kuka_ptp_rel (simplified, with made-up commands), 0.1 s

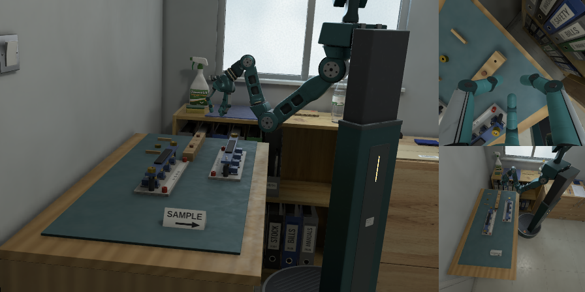R joints -30 39 121 23 -111 163, 467 268 997, 17 12 -98, -46 -87 -19, 36, tips 0 -27 152, 22 13 152, -23 13 152. Torso joints 583. Base. Camera -1169 1442 1409, 78 -57 -27, -58 -82 5

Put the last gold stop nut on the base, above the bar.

PTP_REL {A1 -0.12, A2 -0.04, A3 0.15, A4 -0.10, A5 -0.07, A6 0.06}
GRIP(36.3)
SET_base({forward 3.6, left 0.1, turn_left 3.26})
